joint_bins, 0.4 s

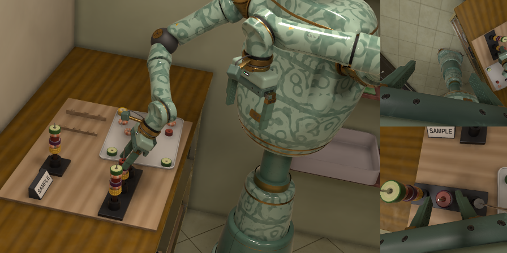R joints 46 36 -85 93 46 -86 -57, 457 -221 146, 45 -21 -87, -44 -90 -1, 48. L joints 128 43 -112 104 151 -107 90, 410 211 560, 0 0 -100, 0 -100 0, 110. Torso joints 601. Base. Camera 1271 1033 1254, -54 -64 -54, -80 58 12

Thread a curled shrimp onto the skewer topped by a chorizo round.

121 148 133 180 141 84 163 110 128 128 128 128 128 128 128 255 128 128 128 128
